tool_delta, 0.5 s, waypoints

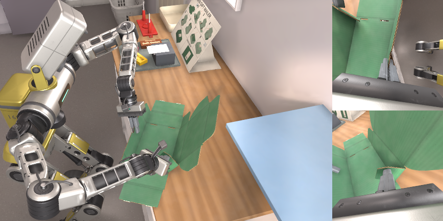R 15 938 694, 44 64 63, 82 0 -57, 0. L -113 963 862, 19 89 -40, -93 29 21, 3. Base. Camera 1817, 1 70 71, 100 -2 0

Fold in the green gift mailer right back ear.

R526493496498496502501 L500491501483500494497 B500500500
